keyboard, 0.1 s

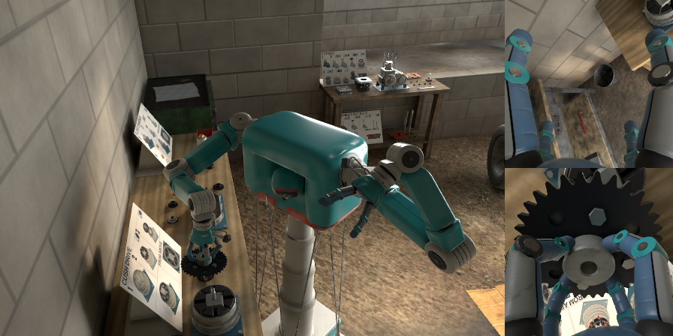R -192 931 959, -6 99 -9, -94 -8 -33, 40, tips 0 -27 122, 27 0 122, 0 27 122, -27 0 122. L 191 622 766, -74 61 -29, -27 13 95, 126, tips 0 73 123, 73 0 123, 0 -73 123, -73 0 123. Base. Camera 1161, -2 52 85, 100 3 0

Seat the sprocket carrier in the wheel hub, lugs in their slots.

R> d6 f8 s16 i2 e1 l1 x15 index 0 1 0
